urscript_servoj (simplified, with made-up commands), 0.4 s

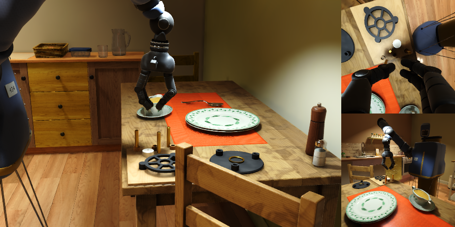R joints 140 23 -127 120 -56 38 25, 604 -80 919, -10 -1 -99, -91 40 9, 11, tips 0 -18 174, 15 15 176, -15 15 176. Torso joints 454. Base. Camera 430 -1298 1254, 18 94 -29, 98 -18 1
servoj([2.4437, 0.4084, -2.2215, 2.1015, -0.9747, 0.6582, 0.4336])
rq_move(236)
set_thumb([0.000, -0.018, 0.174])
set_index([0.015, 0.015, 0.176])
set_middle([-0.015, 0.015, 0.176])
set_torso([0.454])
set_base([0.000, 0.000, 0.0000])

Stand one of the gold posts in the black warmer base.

servoj([2.3595, 0.4468, -2.2190, 2.0837, -1.0482, 0.5852, 0.2820])
rq_move(220)
set_thumb([0.000, -0.023, 0.176])
set_index([0.015, 0.021, 0.178])
set_middle([-0.015, 0.021, 0.178])
set_torso([0.453])
set_base([0.000, 0.000, -0.0001])
